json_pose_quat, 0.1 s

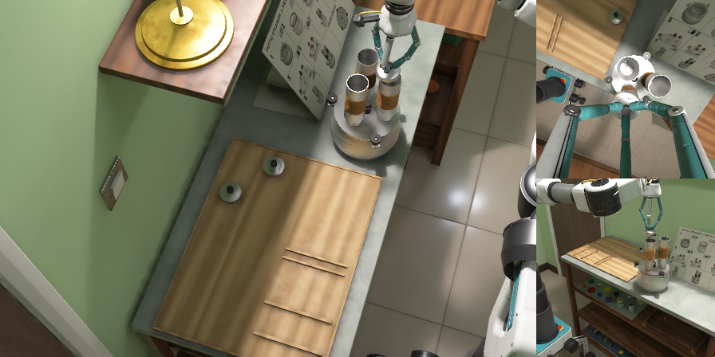R 371 -562 348, 0 0 -100, -10 -99 0, 12, tips 0 -11 199, 11 7 199, -11 7 200. Base. Camera 277 490 1747, 17 -44 -88, -96 -29 -4
{"arm": {"position": [0.371, -0.562, 0.348], "rotation": [0.001, -0.999, 0.052, -0.001], "gripper": 0.012, "thumb": [0.000, -0.011, 0.199], "index": [0.011, 0.007, 0.199], "middle": [-0.011, 0.007, 0.200]}, "base": [0.000, 0.000, 0.000]}

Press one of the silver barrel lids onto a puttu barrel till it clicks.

{"arm": {"position": [0.364, -0.575, 0.337], "rotation": [-0.002, -0.999, 0.054, 0.004], "gripper": 0.000, "thumb": [0.000, 0.001, 0.195], "index": [-0.006, -0.003, 0.191], "middle": [0.008, -0.005, 0.192]}}
